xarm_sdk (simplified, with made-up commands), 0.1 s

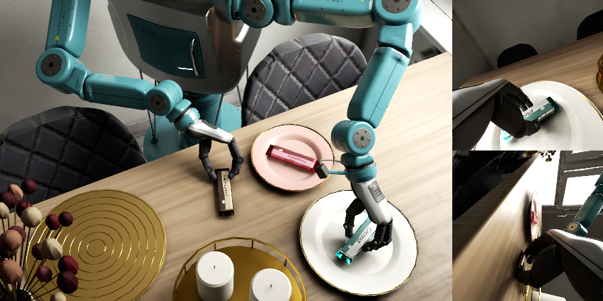R 438 275 18, 59 40 -70, -46 88 11, 26, tips 15 26 124, 21 68 125, 5 66 124. L 487 608 31, 34 -7 -94, -36 -93 -6, 29, tips 15 -25 124, 21 -68 125, 4 -69 125. Camera 1037 537 984, -55 -23 -80, -39 92 0
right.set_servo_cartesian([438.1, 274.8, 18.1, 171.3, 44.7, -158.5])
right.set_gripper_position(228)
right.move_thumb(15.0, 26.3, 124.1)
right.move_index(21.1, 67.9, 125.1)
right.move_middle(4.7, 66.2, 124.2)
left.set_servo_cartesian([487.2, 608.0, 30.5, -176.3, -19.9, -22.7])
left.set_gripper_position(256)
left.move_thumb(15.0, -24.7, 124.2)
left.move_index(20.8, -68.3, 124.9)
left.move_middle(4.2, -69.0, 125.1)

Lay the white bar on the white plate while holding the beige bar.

right.set_servo_cartesian([438.9, 274.8, 16.3, 171.4, 44.6, -158.4])
right.set_gripper_position(98)
right.move_thumb(18.0, 41.1, 120.0)
right.move_index(20.5, 56.7, 122.4)
right.move_middle(4.0, 62.6, 123.4)
left.set_servo_cartesian([487.2, 608.0, 23.5, -176.2, -19.9, -22.7])
left.set_gripper_position(124)
left.move_thumb(15.0, -29.7, 123.2)
left.move_index(20.5, -64.9, 123.9)
left.move_middle(4.2, -67.0, 125.1)
